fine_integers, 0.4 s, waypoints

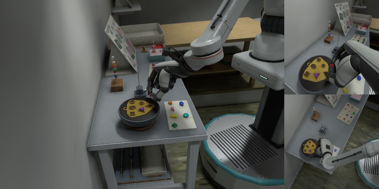R 728 71 98, 51 -2 -86, -10 -99 -3, 1, tips 25 51 154, 26 82 156, 9 64 90, -14 61 80, -31 59 73. Base. Camera 961 698 540, -25 -80 -54, -94 34 -7
72798,7051,9814,-30195,1703,-8330,133,2452,5066,15410,2606,8248,15638,945,6409,8993,-1407,6052,8029,-3110,5935,7286,0,0,0

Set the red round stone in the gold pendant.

76908,6168,9078,-29694,-1613,-8253,0,2552,5661,15212,2679,7778,15439,944,6382,8885,-1425,6024,8038,-3058,5930,7360,-33,1,2
